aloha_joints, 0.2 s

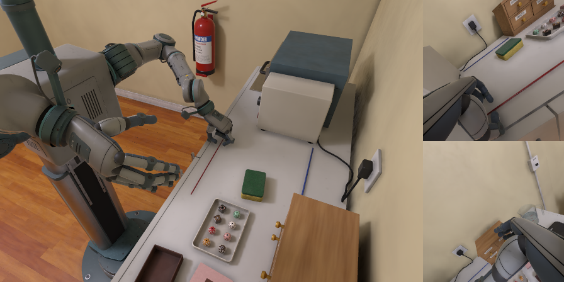R joints 160 68 51 131 -87 -55 153, 513 -101 370, 45 81 -37, 82 -54 -20, 93, tips 15 -10 122, 21 103 119, 4 105 123, -13 105 119, -28 102 98. L joints 124 108 40 142 -120 -69 76, 417 283 2, 5 -8 -100, -99 -13 -4, 5, tips 16 -29 104, 18 -65 105, 7 -33 73, -8 -28 68, -17 -31 59. Torso joints 780. Camera 742 -321 662, -38 63 -68, 86 51 -1
[2.166, 1.889, 0.691, 2.482, -2.090, -1.210, 1.326, 0.05, 0.016, -0.029, 0.104, 0.018, -0.065, 0.105, 0.007, -0.033, 0.073, -0.008, -0.028, 0.068, -0.017, -0.031, 0.059, 2.794, 1.191, 0.897, 2.283, -1.518, -0.953, 2.664, 1.00, 0.015, -0.010, 0.122, 0.021, 0.103, 0.119, 0.004, 0.105, 0.123, -0.013, 0.105, 0.119, -0.028, 0.102, 0.098, 0.780]

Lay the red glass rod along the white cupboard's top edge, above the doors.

[2.188, 1.905, 0.740, 2.503, -2.062, -1.236, 1.317, 0.26, 0.016, -0.018, 0.106, 0.017, -0.078, 0.105, 0.007, -0.035, 0.084, -0.009, -0.031, 0.075, -0.017, -0.031, 0.065, 2.794, 1.191, 0.897, 2.284, -1.518, -0.954, 2.665, 1.00, 0.015, -0.010, 0.122, 0.021, 0.103, 0.119, 0.004, 0.105, 0.123, -0.013, 0.105, 0.119, -0.028, 0.101, 0.098, 0.780]
